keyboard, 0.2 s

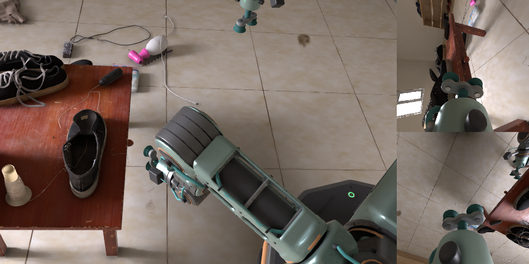R 186 647 936, 0 100 0, -67 0 -74, 40. L -41 950 718, -64 34 69, 16 94 -31, 40. Camera 1208, 7 75 65, 100 -10 0

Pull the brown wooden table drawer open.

L> a3 f17 w14 i3 q7 j1
